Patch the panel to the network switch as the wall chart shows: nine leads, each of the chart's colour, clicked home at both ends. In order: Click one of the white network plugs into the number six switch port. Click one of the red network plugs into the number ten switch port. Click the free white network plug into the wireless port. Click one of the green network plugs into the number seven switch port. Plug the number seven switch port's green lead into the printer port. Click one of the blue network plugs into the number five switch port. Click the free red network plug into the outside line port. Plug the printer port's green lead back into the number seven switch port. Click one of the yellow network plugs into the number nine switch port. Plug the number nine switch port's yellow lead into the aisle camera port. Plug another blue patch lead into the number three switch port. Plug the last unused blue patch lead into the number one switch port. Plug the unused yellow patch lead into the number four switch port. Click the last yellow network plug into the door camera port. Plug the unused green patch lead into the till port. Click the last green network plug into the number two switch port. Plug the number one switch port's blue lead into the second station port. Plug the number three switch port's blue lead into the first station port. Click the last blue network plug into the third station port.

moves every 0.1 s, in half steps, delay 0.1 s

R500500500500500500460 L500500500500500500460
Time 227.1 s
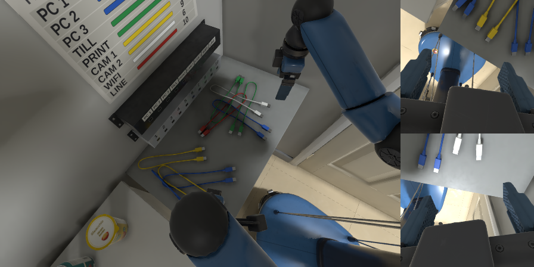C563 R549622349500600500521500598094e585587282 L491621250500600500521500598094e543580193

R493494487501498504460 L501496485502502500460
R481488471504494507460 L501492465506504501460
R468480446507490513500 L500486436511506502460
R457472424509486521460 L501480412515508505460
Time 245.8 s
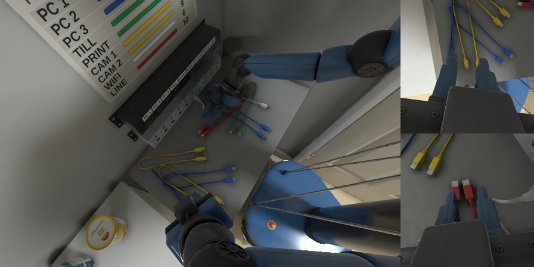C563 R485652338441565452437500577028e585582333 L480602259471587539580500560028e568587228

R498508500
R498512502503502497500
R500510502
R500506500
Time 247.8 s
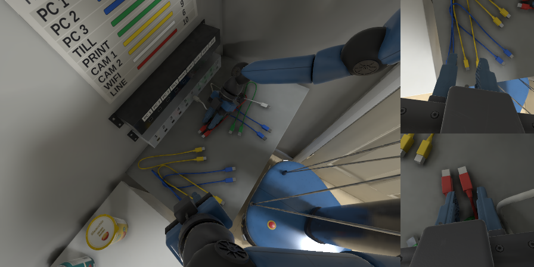C563 R486661337443569455438499578028e582581333 L480602259471587539580500560028e568587228

hold
hold
hold
R502500500
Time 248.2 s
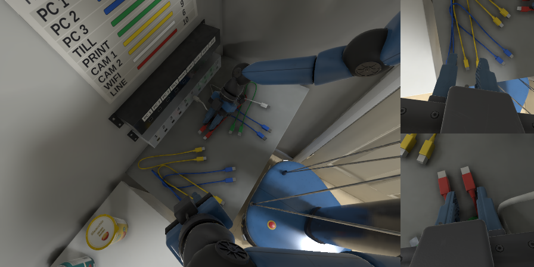C563 R486661337443569455438499578028e582581333 L480602259471587539580500560028e568587228

R496500499500504500500
R485498495498514502500
R477498491499516504500
R477500489498510502500
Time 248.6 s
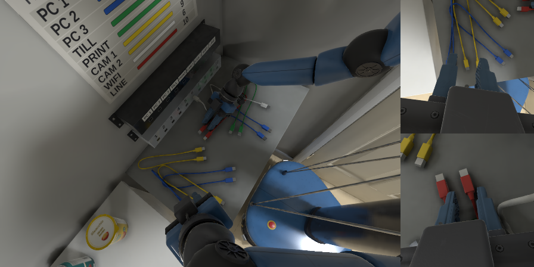C563 R484661336440568459443499582028e583581332 L480602259471587539580500560028e568587228

R484500491
R493500495500502500500
hold
hold
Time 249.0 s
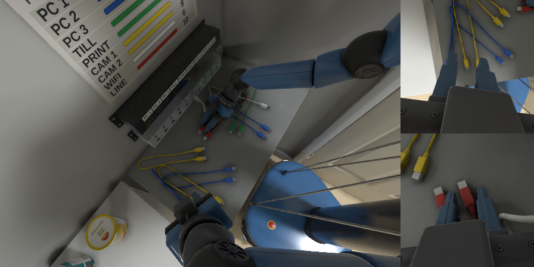C563 R481661335438568460446499584028e582581332 L480602259471587539580500560028e568587228

R500498500500500500472
hold
hold
hold
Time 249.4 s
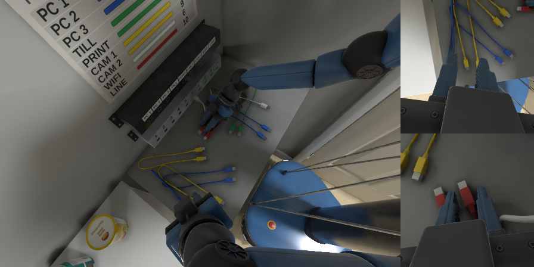C563 R481661335438568461446499584026e582581332 L480602259471587539580500560028e568587228

hold
hold
hold
hold
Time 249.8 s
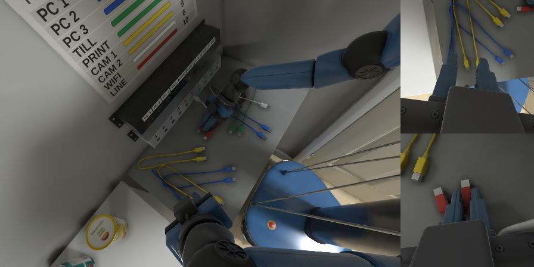C563 R481661335438568461446499584013e582581332 L480602259471587539580500560028e568587228

hold
hold
R504486499
R510470498
